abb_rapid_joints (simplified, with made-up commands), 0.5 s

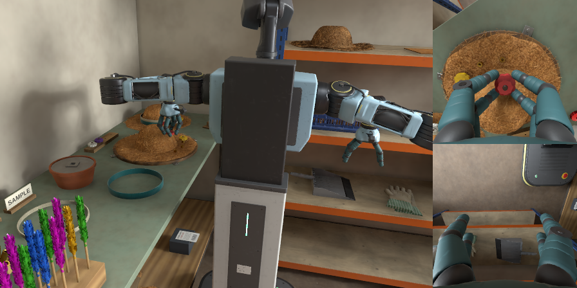R joints 114 117 -122 139 75 -91 -65, 271 -388 845, 0 0 -100, 0 100 0, 112, tips 19 -66 131, 19 66 131, -19 66 131, -19 -66 131. L joints 96 111 -102 134 83 -87 -3, 290 412 868, 0 2 -100, -90 44 1, 19, tips 19 18 130, 19 -17 131, -19 -17 131, -19 18 130. Torso joints 635. Base. Camera -1047 -88 1386, 91 20 -37, 22 -97 3
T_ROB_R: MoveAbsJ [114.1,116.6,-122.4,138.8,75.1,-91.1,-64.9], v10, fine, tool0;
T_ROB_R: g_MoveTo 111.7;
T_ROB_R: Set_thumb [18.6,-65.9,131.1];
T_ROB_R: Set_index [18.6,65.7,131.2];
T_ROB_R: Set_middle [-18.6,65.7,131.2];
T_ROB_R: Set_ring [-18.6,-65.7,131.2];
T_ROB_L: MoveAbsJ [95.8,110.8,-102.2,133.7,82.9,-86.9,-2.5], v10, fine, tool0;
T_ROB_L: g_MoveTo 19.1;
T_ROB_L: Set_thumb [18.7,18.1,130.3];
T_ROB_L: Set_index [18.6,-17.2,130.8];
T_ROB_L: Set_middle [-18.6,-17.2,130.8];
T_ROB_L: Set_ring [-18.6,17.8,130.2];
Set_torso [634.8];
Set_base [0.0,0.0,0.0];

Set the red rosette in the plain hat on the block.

T_ROB_R: Set_thumb [18.6,-65.8,131.2];
T_ROB_L: MoveAbsJ [93.7,108.8,-105.1,134.3,80.9,-82.7,0.6], v60, fine, tool0;
T_ROB_L: g_MoveTo 4.4;
T_ROB_L: Set_thumb [18.7,17.1,129.4];
T_ROB_L: Set_index [18.6,-15.2,129.5];
T_ROB_L: Set_middle [-18.6,-15.5,129.5];
T_ROB_L: Set_ring [-18.6,15.8,129.7];
Set_base [0.1,0.0,0.0];
